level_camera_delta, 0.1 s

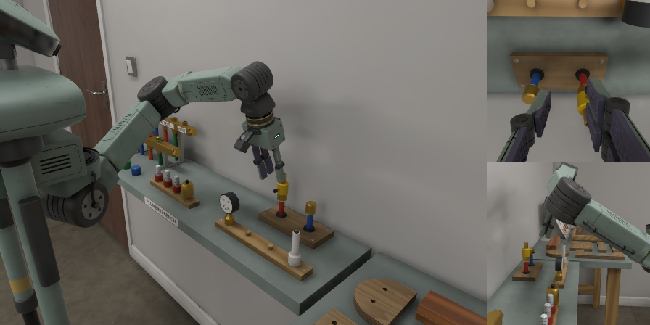R 76 356 821, 24 95 23, -68 -1 73, 36. Camera 542, 0 37 93, 100 -1 0

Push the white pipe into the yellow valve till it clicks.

R506508450501500499500
